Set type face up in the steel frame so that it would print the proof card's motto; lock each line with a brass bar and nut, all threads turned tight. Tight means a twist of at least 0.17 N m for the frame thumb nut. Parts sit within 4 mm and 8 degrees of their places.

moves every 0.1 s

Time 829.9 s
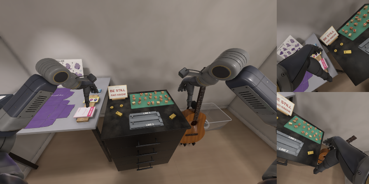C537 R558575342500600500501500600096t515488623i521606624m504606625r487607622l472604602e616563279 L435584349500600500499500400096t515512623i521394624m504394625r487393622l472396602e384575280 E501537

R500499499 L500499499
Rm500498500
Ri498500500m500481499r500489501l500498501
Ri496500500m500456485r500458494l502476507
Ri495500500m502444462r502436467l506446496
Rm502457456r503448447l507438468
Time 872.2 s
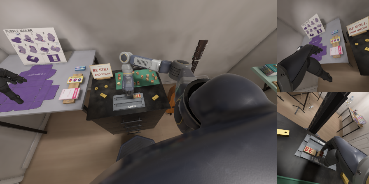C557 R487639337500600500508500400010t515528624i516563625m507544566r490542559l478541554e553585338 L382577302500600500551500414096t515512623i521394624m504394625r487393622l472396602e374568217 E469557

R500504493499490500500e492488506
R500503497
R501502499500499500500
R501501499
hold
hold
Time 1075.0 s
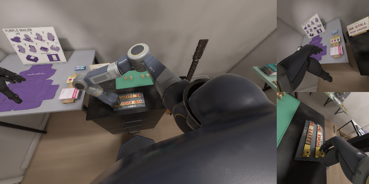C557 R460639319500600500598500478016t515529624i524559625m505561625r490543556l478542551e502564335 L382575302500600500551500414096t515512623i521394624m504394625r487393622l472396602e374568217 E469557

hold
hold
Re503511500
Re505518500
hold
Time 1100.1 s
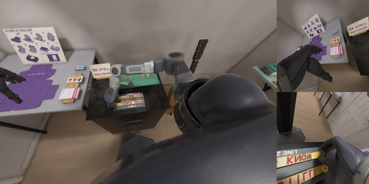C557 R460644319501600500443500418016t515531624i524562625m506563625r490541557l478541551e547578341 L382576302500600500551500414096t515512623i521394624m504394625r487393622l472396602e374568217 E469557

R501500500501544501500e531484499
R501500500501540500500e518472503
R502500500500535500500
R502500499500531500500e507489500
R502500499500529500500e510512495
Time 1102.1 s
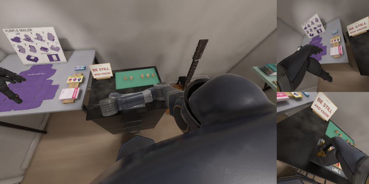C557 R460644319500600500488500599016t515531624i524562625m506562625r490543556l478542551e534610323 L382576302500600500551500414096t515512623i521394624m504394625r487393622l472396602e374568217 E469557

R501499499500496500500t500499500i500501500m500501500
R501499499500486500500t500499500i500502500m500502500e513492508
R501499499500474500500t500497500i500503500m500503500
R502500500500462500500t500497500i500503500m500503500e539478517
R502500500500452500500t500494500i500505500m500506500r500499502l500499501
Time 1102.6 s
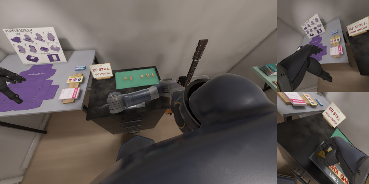C557 R460645319500600500452500588023t515528624i524566625m506566626r490543556l478542551e544604328 L382576302500600500551500414096t515512623i521394624m504394625r487393622l472396602e374568217 E469557

R502500500499448500500t500496500r500497504l501497503e547459520
R502500499499448500500i500503500m500503500r500498506l501498505
R502499500499452500500r500499504l500499503
R501499500499457501500r500500502l500500502e508443520
R500499500499462501500r500500502l500500502
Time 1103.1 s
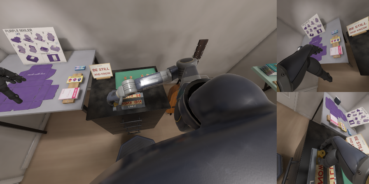C557 R461645318501600500401501514031t515524624i524570625m506570626r490541562l478539555e560578338 L382576302500600500551500414096t515512623i521394624m504394625r487393622l472396602e374568217 E469557

R500498501500468501500
R500498502500472501500r500500502
R500499501500474500500r500500502l501500502
R500499500500471500500r500500502e497520498
R500499499499465500500r500500502
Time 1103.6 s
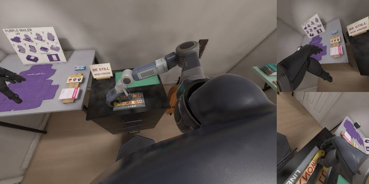C557 R461644319501600501409501459031t515524624i524570625m506570626r490540565l479539558e556568342 L382575302500600500551500414096t515512623i521394624m504394625r487393622l472396602e374568217 E469557

R500499499499461501500l500500501
R500499499500456501500e469514502
R500500499500450500500
R500500499500447500500e449502502
R500500499500447500500
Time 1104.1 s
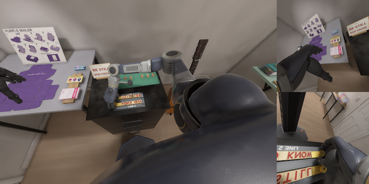C557 R460645319500600499472500404031t515524624i524570625m506570626r490540566l479539559e538576342 L382576302500600500551500414096t515512623i521394624m504394625r487393622l472396602e374568217 E469557

R500499499501447500500e444492496
R501499499501447500500
R501499500500447500500e450489489
R501500500500447500500
R501500499501447500500e461489486
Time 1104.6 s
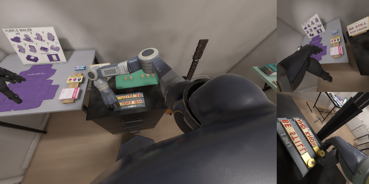C557 R460644319500600499566500425031t515524624i524570625m506570626r490540566l479539559e511571338 L382576302500600500551500414096t515512623i521394624m504394625r487393622l472396602e374568217 E469557

R501499499501447500500
R501499499500454500500e478489490
R501500499500465500500
R501500500500479500500
R502500500500492500500
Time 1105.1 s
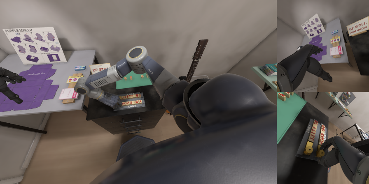C557 R460644319500600500600500490031t515524624i524570625m506570626r490540566l479539559e501567334 L382576302500600500551500414096t515512623i521394624m504394625r487393622l472396602e374568217 E469557

hold
hold
Rt500501500i500498500m500498500
Rt500504500i500495500m500494500
Ri500495500
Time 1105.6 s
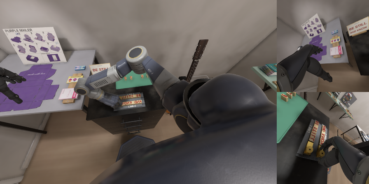C557 R460645319500600500600500491026t515526624i524567626m506567626r490540566l479539559e501566333 L382576302500600500551500414096t515512623i521394624m504394625r487393622l472396602e374568217 E469557

Rt500504500i500494500m500494500
Rt500504500i500494500m500494500
Ri500497500m500499499
Rt499501500i500500499
Rt500506499i499496499m500496498
Rt501513496i498491497m500491497r500500497l501501498
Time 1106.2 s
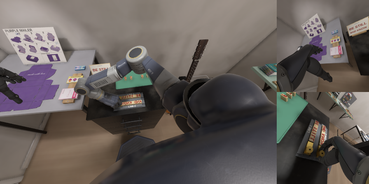C557 R460645319500600500600500491019t515529624i524564626m506564625r490540566l479539559e501566333 L382576302500600500551500414096t515512623i521394624m504394625r487393622l472396602e374568217 E469557

Rt502517495i498489497m500489497
Rt501517494i498489496m500490496r500500497l501500497
R501499500500508500500t501517494m500490496r500500497l500500498
R500499500500519500500l500500498e505502502
R501499500500531500500r500500497l500500498
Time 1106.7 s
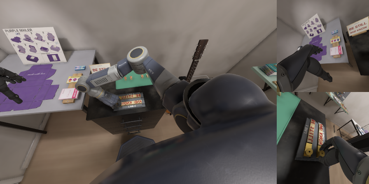C557 R460645319501600500596499472017t515531624i524562625m507562625r490540561l479540556e502567334 L382576302500600500551500414096t515512623i521394624m504394625r487393622l472396602e374568217 E469557

R501499500501542501500t503519494i498489497m499489496r500500497l501501498
R501499500500548501500l500501498e526511511
R501499500500549500500r500501497l500501498
R501500500500549500500m500489495l500500498e536509511
R501500500500549501500
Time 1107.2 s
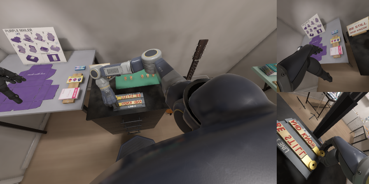C557 R460645319501600500537500407016t515531624i524562626m506562626r490541557l479541552e517573339 L382576302500600500551500414096t515512623i521394624m504394625r487393622l472396602e374568217 E469557

R502500500500549501500r499501499l500501498e547508509
R502499500500549500500
R502500500500549500500e550505503
R502500500501549501500r500501499
R502499500501543501500e541498498
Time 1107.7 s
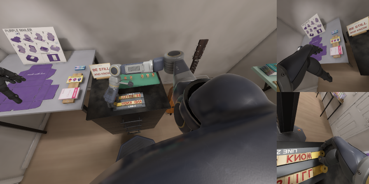C557 R460644319500600500448500415016t515530624i524562626m506562625r490542556l478542551e543576342 L382575302500600500551500414096t515512623i521394624m504394625r487393622l472396602e374568217 E469557

R502499500500534500500
R502500500500521500500
hold
R502499499501501500500
hold
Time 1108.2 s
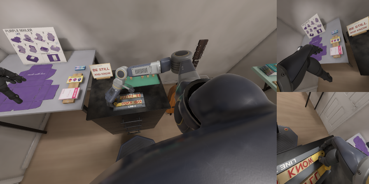C557 R460645319500600500427500431016t515530624i524562626m506562625r490543556l478542551e552575341 L382576302500600500551500414096t515512623i521394624m504394625r487393622l472396602e374568217 E469557

hold
R501499500500500500500
Re501507498
Re503517495
Re504526491
Re504529489
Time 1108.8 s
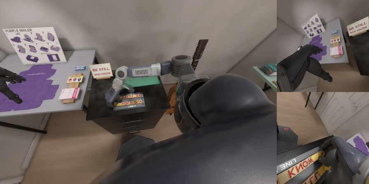C557 R460645319500600499427500431016t515530624i524562626m507562625r490543556l478542551e553582339 L382576302500600500551500414096t515512623i521394624m504394625r487393622l472396602e374568217 E469557

Re502522491
hold
R502500500
hold
hold
R502499500500499500500t502511497i499494498m499494498
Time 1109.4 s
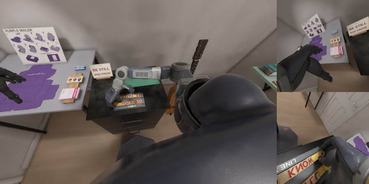C557 R460645319500600500427500431016t515530624i524562626m507562625r490543556l478542551e554587337 L382576302500600500551500414096t515512623i521394624m504394625r487393622l472396602e374568217 E469557

R502499500500496500500t500501500i500499500m500499500
R501500500500486500500t500499500i500501500m500501500
R501500500501475500500t500497500i500502500m501502500
R501500500501464500500t500496500i500503500m500503500e464492508
R501500499500455500500t500494500i499506499m500506499r500499502l500499501
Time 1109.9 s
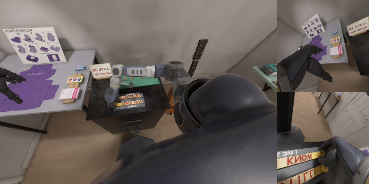C557 R460645319500600500457500410023t515528624i524566626m507566626r490543556l478542551e544586339 L382576302500600500551500414096t515512623i521394624m504394625r487393622l472396602e374568217 E469557

R500499499500452500500t500496500m500506499r500499504l500499504e449488504
R500499499500452500500m500504499l501498506
R500499499500452500500i500501500m500501500r500499506e450486497
R500499498500452500500l500500502
R501499499500452500500r500499505l500500502e457485492
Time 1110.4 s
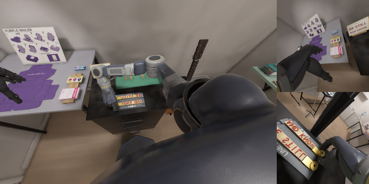C557 R460644319500600500545500411032t515524624i523570625m506571625r490541563l479540556e518579338 L382576302500600500551500414096t515512623i521394624m504394625r487393622l472396602e374568217 E469557

R501500499500452500500r500499503
R501500499501452500500r500500502
R501500499501453500500r500500501l500500502e472482491
R501499499500460500500e479477494
R501499499500470500500
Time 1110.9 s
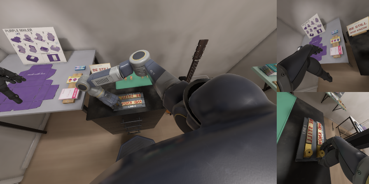C557 R460645319500600500597500477032t515524624i523570625m506570625r490540566l478540559e503570334 L382576302500600500551500414096t515512623i521394624m504394625r487393622l472396602e374568217 E469557

R501500499500483500500
Rl501499500
hold
hold
Rt500503500i500496500m500496500
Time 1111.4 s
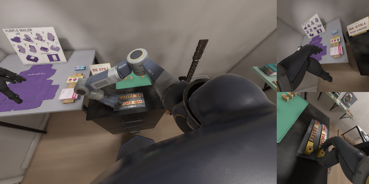C557 R460645319500600500600500492032t515524624i523570625m506570625r490540566l479539559e501569333 L382576302500600500551500414096t515512623i521394624m504394625r487393622l472396602e374568217 E469557

Rt500504500m500495500
Ri500495500m500495500
Rt500503500i500495500m500495500
Rt500503500i500495500m500495500
Rt500503500i500501500m500500499
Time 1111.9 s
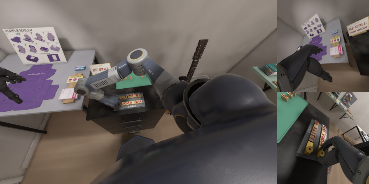C557 R460645319500600500600500492021t515528624i524564626m506564626r490540566l479539559e501569333 L382576302500600500551500414096t515512623i521394624m504394625r487393622l472396602e374568217 E469557

Rt500503501i500501500m500501500
Rt500503499i500496499m500497499
Rt501510497i499491498m500492498r500500498l500501498
Rt502517494i499488497m499488496r500500497l501500497
R502499500500502500500t502519493i498488496m499488495
R501499500500511500500r500500497l501500497
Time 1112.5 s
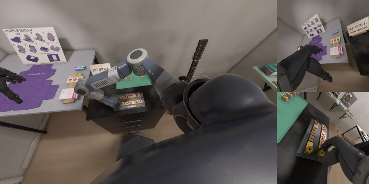C557 R460645319500600500600500491017t515531624i524563625m506562625r490540563l479539557e501569333 L382576302500600500551500414096t515512623i521394624m504394625r487393622l472396602e374568217 E469557

R501499500500523500500t502519494i498488497m500490496r500500497e507503503
R501499500500538501500t501516495i498490497m500491496l500500498
R501499500500550501500t501513497i499492498m500493498r500500497l500500498e524510510
R502500500500555501500t502514496m500492497l500500498
R502500500500556500500r500501497l500501498e540512512
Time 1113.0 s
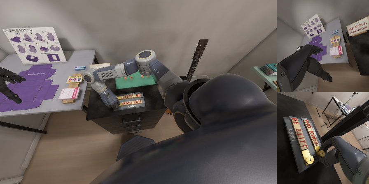C557 R460644319500600501566501425017t514530624i524563626m506563625r490540559l479539553e512574338 L382575302500600500551500414096t515512623i521394624m504394625r487393622l472396602e374568217 E469557

R502500500500556500500t503517495i498491497m500491496l500501498
R502500500500556500500t503519494i498490497m499490496e552513508
R502500500500556501500t504520493m499489495r499501499l500501499
R502500500500556501500e557510500
R502500500500556500500t504517495i498491497m500491497r500501499l500501499
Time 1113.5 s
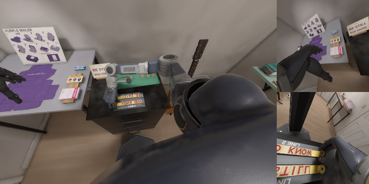C557 R460645319500600500466500406016t514531624i524562626m506562625r490541557l478541551e541580341 L382575302500600500551500414096t515512623i521394624m504394625r487393622l472396602e374568217 E469557

R502500500500554500500t503518494i498490496m500490496r500501499e549500494
R502500499500548500500t503519493i498489496
R502500499501541500500r500502499
R502500499501537500500e519497496
R502500498500537500500e517519488
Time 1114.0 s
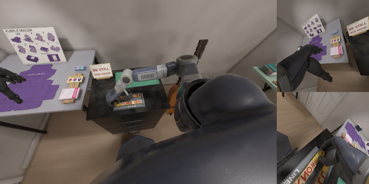C557 R460645319500600500406500466016t514531624i524562625m506562625r490543556l478541551e560579338 L382576302500600500551500414096t515512623i521394624m504394625r487393622l472396602e374568217 E469557

R502500498500537500500e514535482
R502500499500537500500
R501500499500534500500
R501499499501529499500
R501499499501518499500t505516495i498491497m500491496
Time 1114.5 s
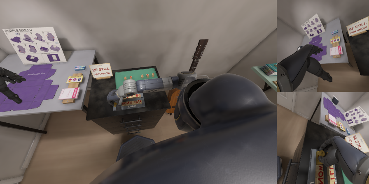C557 R460644319500600500404500529016t514531624i524562625m506562625r490543556l478541551e563597328 L382575302500600500551500414096t515512623i521394624m504394625r487393622l472396602e374568217 E469557

Rt505518494i498489497m499490496
Rt504516495i498491497m499491496
Rt503513496i498492498m499492497
Rt502510497i498494498m500495498
R501499499500499500500t501503499i500498499m500498499
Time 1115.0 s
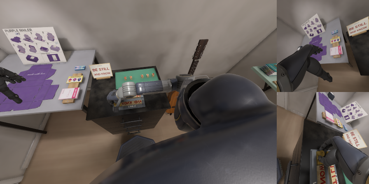C557 R460644319500600500406500535017t515530624i524563626m506562625r490543556l478541551e562599327 L382575302500600500551500414096t515512623i521394624m504394625r487393622l472396602e374568217 E469557

R501499499500496500500t500499500i501500500m500501500
R502500499500486500500t500498500i501502500m500502500
R502500499500475500500t500497500i500503500m500503500
R501500499499468499500t500496500i500504500m500504500
R501500499499465499500i499505500m501506500r500498504l500500503
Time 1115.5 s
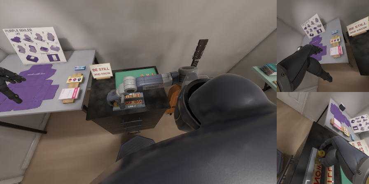C557 R460645319501600500400501501024t515527624i525566626m506566626r490543556l478541551e563588334 L382575302500600500551500414096t515512623i521394624m504394625r487393622l472396602e374568217 E469557

R501499500500464500500l500499503
R500499501500462501500t500498501i499502500m501503500r500498507l501498506
R500499500499461501500r500500504l500499503
R500499498499458501500m500499500r500500504
R500499498500452500500l500500502
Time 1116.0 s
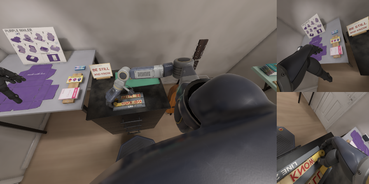C557 R460645319501600500425500434032t515523625i524570626m507571626r490541563l478540556e554583338 L382575302500600500551500414096t515512623i521394624m504394625r487393622l472396602e374568217 E469557

R500500499500447500500r500500502e451497507
R500500499500445500500r500500502
R500499499500444500500l500500502e442489502
R500499499500444500500r500499501
R501499500500444500500e445486493
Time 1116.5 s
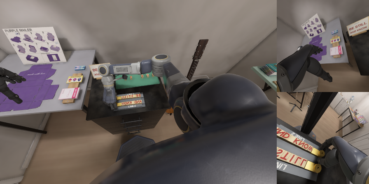C557 R460645319500600500518500402031t515523625i524570626m507570626r490541566l478540559e525579340 L382576302500600500551500414096t515512623i521394624m504394625r487393622l472396602e374568217 E469557

R501500499500445500500l501499501
R501500499500445500500e457486488
R501500499501445500500
R501499500501448500500e471488489
R501499499500458500500
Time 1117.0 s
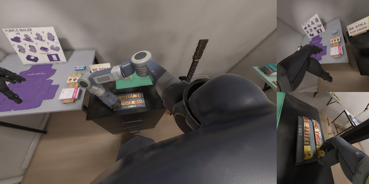C557 R460645319500600500594500465031t515523625i524570626m507570626r490540566l479539560e504572334 L382576302500600500551500414096t515512623i521394624m504394625r487393622l472396602e374568217 E469557

R502500499500471500500
R502500500500486500500
R501499500500496500500
Re497497499
hold
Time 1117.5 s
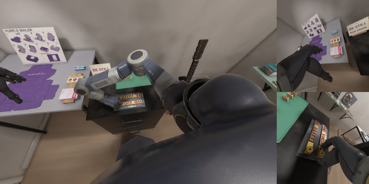C557 R460645319500600500600500492031t515523625i524570626m507570626r490540566l479539560e501570333 L382576302500600500551500414096t515512623i521394624m504394625r487393622l472396602e374568217 E469557

hold
R502500499t500507500i500494500m500494500
hold
Ri500494500m500494500
Rt500506500i500494500m500494500
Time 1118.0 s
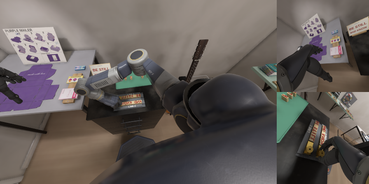C557 R460645319500600500600500492021t515529625i524565626m507565626r490540566l479539560e501570333 L382576302500600500551500414096t515512623i521394624m504394625r487393622l472396602e374568217 E469557

Rt500503499i500498499m500498499
Rt501511497i499495498m500495498r500500499l500501499
Rt502519494i499492497m499492496r500500497l500500497
Rt502522492i498489497m499490495l501500497
R501499500500503500500r500500497l501500497
R501499500500513500500t502521492i498488496m500489495r500500497l501501497
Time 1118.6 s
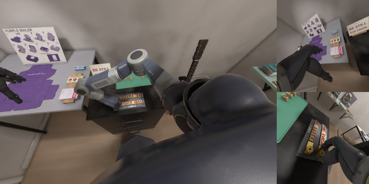C557 R460645319500600500600500490016t515532624i524564626m506563625r491540563l479539557e502570333 L382576302500600500551500414096t515512623i521394624m504394625r487393622l472396602e374568217 E469557

R502499500500526501500m500489496
R502499500500541501500r500500497l500500498e517509507
R502499500500552500500r499500497l500500498
R502499500500556500500e533514511
R502499500500556500500e541512512
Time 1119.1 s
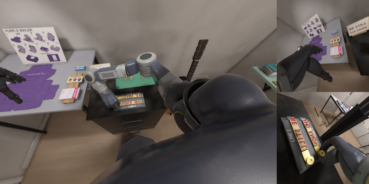C557 R460645319501600500563500422016t515531624i524563625m506563625r490540559l479540553e513576337 L382576302500600500551500414096t515512623i521394624m504394625r487393622l472396602e374568217 E469557

R502499500500556501500t503521493i498489497r500501498l500501498
R502499500500556501500e553513507
R502500500500556500500
R502500499500556500500e556510498
R502500499500556500500r500502499l500501499
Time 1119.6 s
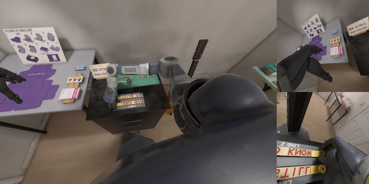C557 R460645319500600500462500408016t515531624i524563626m506563625r490541557l479541551e542582340 L382576302500600500551500414096t515512623i521394624m504394625r487393622l472396602e374568217 E469557

R502500499500553500500e548502493
R502499499500547500500
R502500499501541500500
R502500499501539500500e520506492
R502500498500538500500e517529482
